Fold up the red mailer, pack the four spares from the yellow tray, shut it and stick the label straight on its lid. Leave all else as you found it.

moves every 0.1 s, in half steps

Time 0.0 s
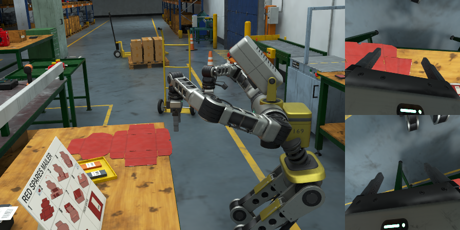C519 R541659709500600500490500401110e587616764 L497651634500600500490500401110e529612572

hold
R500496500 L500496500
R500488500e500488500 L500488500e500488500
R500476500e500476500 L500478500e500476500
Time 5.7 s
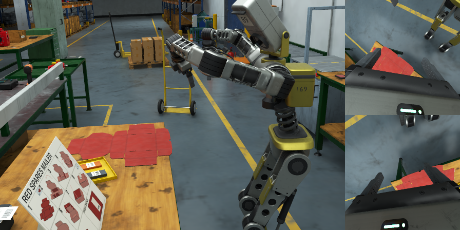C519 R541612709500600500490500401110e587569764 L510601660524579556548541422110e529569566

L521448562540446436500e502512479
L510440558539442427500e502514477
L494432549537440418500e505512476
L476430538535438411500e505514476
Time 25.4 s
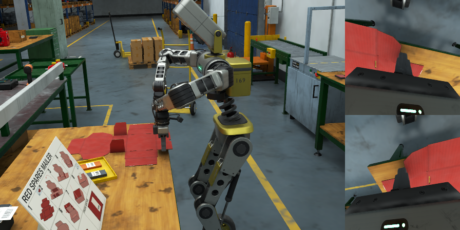C519 R475681734500600502506502400000e486597798 L480681640500600498507498400000e501600577

R502470474e489482489 L498470526
R501470468 L497470532
R501472462 L499472538
R502478456 L499478542
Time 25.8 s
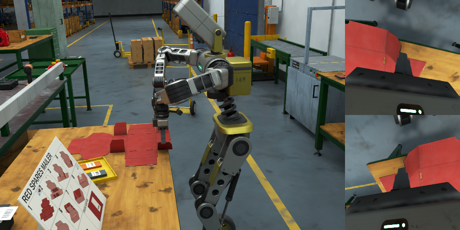C519 R475674728500600501506501400000e483593795 L480674646500600499507499400000e498597580

R502486454 L498486544
R503496458 L497496542
R503502460 L497502542
R503508460 L497508542e469504536
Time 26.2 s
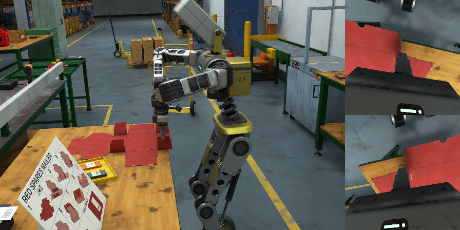C519 R475674719500600500506500400000e478594788 L479674655500600499506499400000e492597586

R501514460e475508462 L497514540
R503518462e475506460 L497518536
R501522464 L499522536
R502530470 L500530530
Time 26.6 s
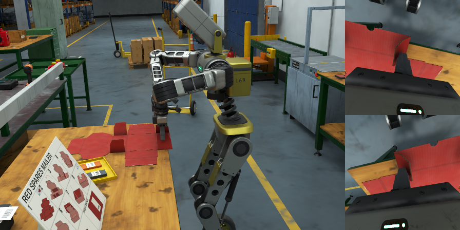C519 R476678711500600500506500400000e473596779 L479678663500600500506500400000e486599594

R502532476 L498532524
R501532484 L499532516
R501528490 L499528510
R500522496 L500522504
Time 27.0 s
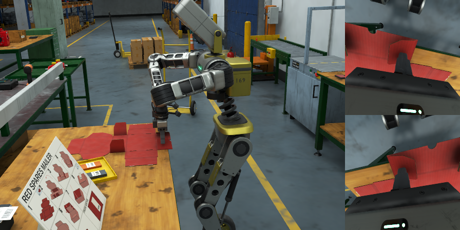C519 R476684708500600500506500400000e471600774 L479684666500600500506500400000e484604599

R500516498 L500516502
R500510500 L500510500
R500498500 L500500500
R500470502 L500470500
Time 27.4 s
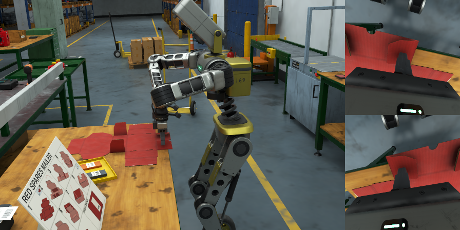C519 R476685708500600500506500400000e470602774 L479685666500600500506500400000e484605599

R500442502 L498440500
R510432505 L488426501
R521438508 L473430506500500500540e496454500
R535450517 L451456512500500500540
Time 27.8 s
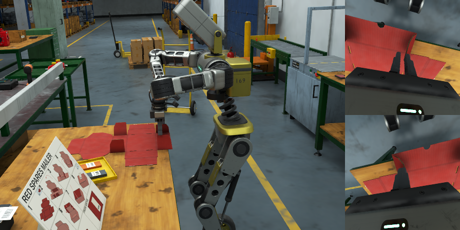C519 R479671709500600500506500400000e472595777 L475670667500600500507500400028e484597598

R544464526e512474521 L431486514500500500540
R550490532 L422506516500500500536
R547514534 L422518516
R534540527 L428532516
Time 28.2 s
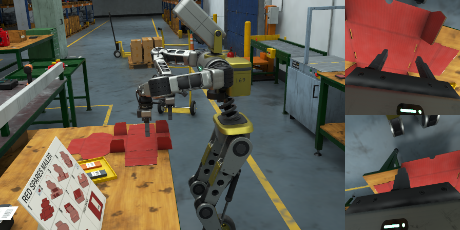C519 R489671716500600500506500400000e475592783 L458672670500600500507500400076e480597604

R516552519 L437542515
R507536511 L449558514
R502512504 L463566511
L481556507
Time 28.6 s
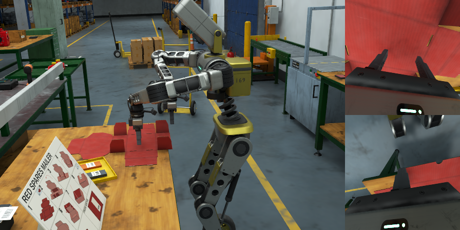C519 R491677718500600500506500400000e475597784 L448684673500600500507500400076e478605611

L494540502
L500528500
L502522500
L500520500
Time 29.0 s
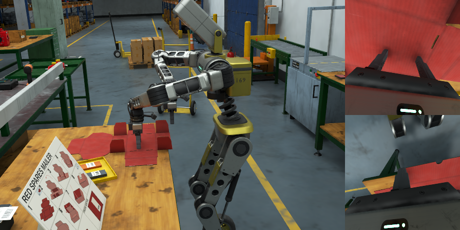C519 R491677718500600500506500400000e475597784 L448688673500600500507500400076e478608613

L500526500
hold
R498502500 Le500506504
hold
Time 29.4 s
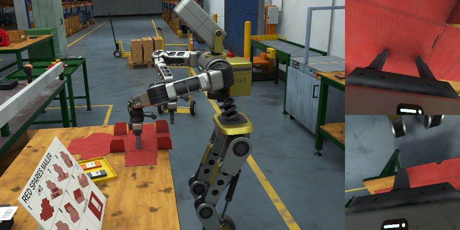C519 R491677718500600500506500400000e475597784 L448689673500600500507500400076e478608613

hold
L500528500
hold
R496500500
R494500500
hold
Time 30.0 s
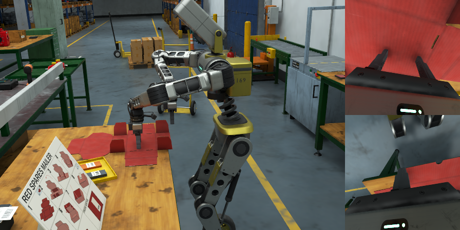C519 R491677718500600500506500400000e475597784 L448689673500600500507500400076e478608613

hold
hold
R488508501
R478514502
R478508500
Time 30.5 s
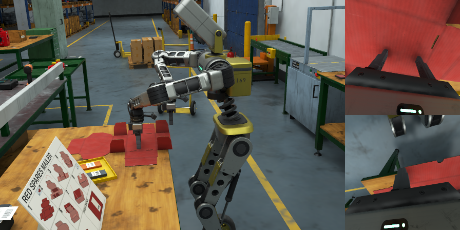C519 R489678718500600500506500400000e475598784 L448689673500600500507500400076e478608613

R482496499
R480484498
R474478500
R466474499
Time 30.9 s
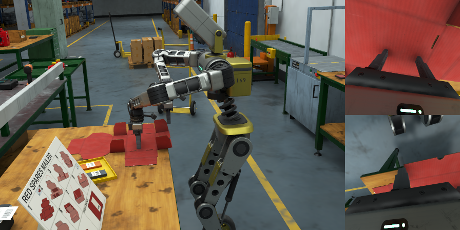C519 R486675718501600500506500400000e476596785 L448688673500600500507500400076e478608613

R458472497
R452476496
R446482498
R438488497 L504528498
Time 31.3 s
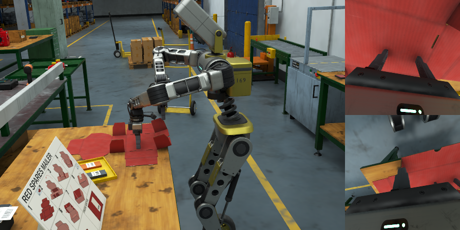C519 R478669717501600500506500400000e476592786 L448688673499600500507500400075e478608614

R436496497e496488494
R438508497
R440516497
R446526500
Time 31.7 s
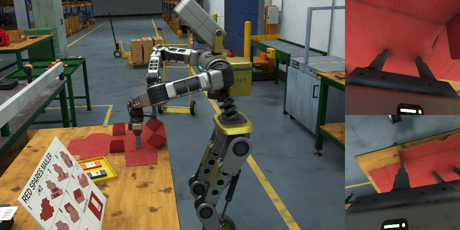C519 R466667716500600500506500400000e476590784 L448689673499600500507500400075e478607614

R456532500
R476530502
R492522505
R496498504
